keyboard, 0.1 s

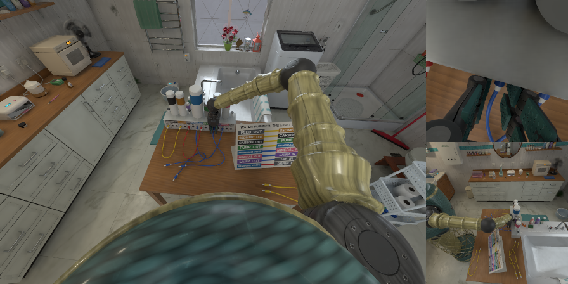R 4 810 744, 0 100 1, 100 0 -8, 23. Base. Head -18 52. Camera 1662, 0 79 62, 100 0 0

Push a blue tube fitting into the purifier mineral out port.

> r5 s1
